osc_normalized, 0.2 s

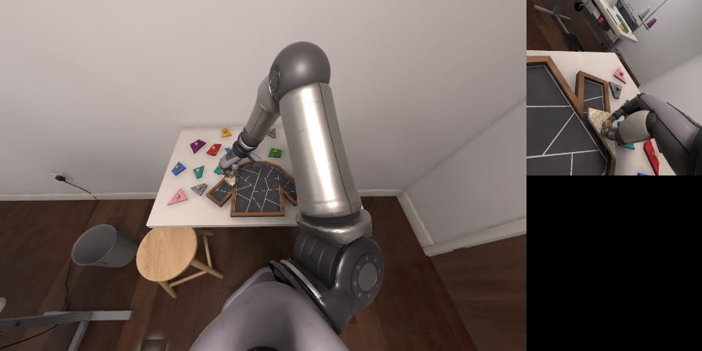R 480 -202 44, 0 0 -100, 48 88 0, 2, tips 13 30 105, 13 52 105, 5 37 56, -9 35 50. Base. Head -40 55. Camera 106 -48 601, 43 -36 -82, -64 -77 0

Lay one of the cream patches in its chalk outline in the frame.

[-0.006, -0.006, -0.023, 0.002, 0.001, -0.013, 1.00, 0.000, 0.000, 0.000, 0.000, 0.000, 0.000, 0.000, 0.000, 0.000, 0.000, 0.000, 0.000, 0.000, 0.000, 0.000, 0.000, 0.000]
